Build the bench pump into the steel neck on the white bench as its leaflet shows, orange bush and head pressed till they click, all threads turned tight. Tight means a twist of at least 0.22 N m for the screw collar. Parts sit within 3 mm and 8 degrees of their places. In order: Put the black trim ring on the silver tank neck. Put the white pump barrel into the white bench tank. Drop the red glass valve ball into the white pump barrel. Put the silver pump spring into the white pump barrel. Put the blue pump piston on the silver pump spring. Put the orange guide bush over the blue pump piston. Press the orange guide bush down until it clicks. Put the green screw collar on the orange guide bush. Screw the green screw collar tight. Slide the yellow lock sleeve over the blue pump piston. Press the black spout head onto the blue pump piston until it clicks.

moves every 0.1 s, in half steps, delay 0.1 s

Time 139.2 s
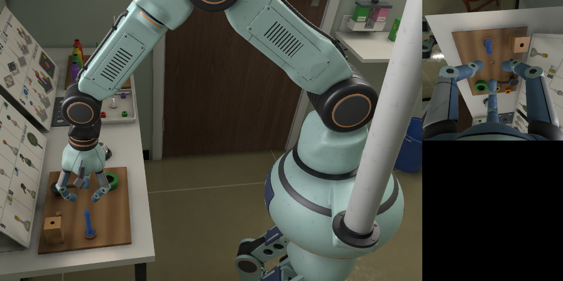C538 R443673404496600498406497534038t500472647i523514646m476513646e504547418

R503498472504498490500
R502498486
hold
hold
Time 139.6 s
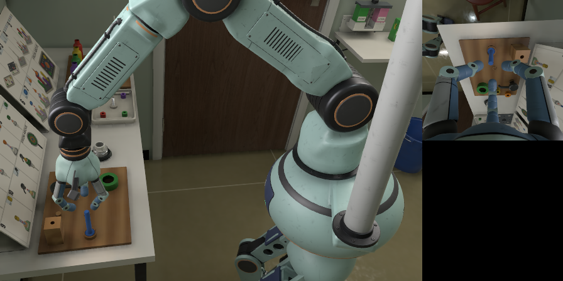C538 R443673400500600500405500533038t500472647i523514646m476513646e503549415

hold
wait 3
R502512500t500505500i497498500m504498500
R502524498
R504536498t500505500i497498500m504498500
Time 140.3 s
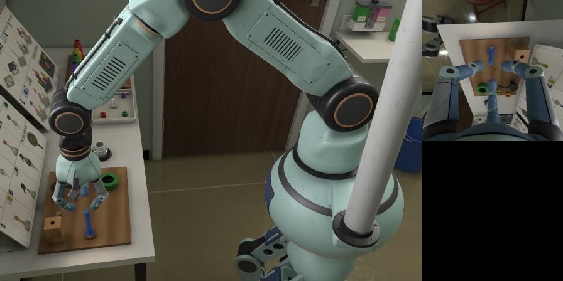C538 R444675400500600500406500533035t500475647i522513646m478513647e502550415

R506542498500498500500t500505500i497498500m504498500
R504536498i497498500m504498500
R502524500t500501500i499499500m501500500
R500512500t500501500i499499500m501499500
